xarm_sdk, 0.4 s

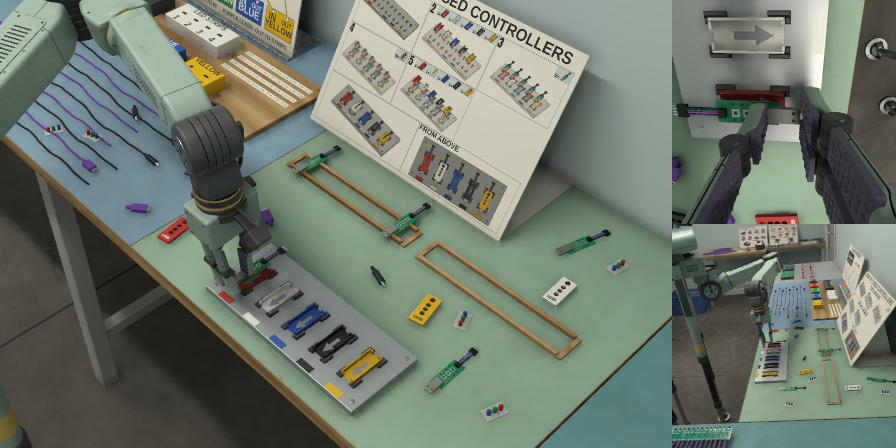R 410 -327 51, 8 -3 -100, -91 40 -9, 24. Base. Camera -364 -806 1006, 66 28 -69, 39 -92 0
arm.set_servo_cartesian([410.5, -326.9, 50.6, -175.1, 0.3, -113.9])
arm.set_gripper_position(170)
base.move(0.0, 0.0, 0.0)

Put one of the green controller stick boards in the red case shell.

arm.set_servo_cartesian([409.6, -327.3, 40.5, -175.0, 0.3, -113.9])
arm.set_gripper_position(144)
base.move(-0.1, 0.2, 0.0)
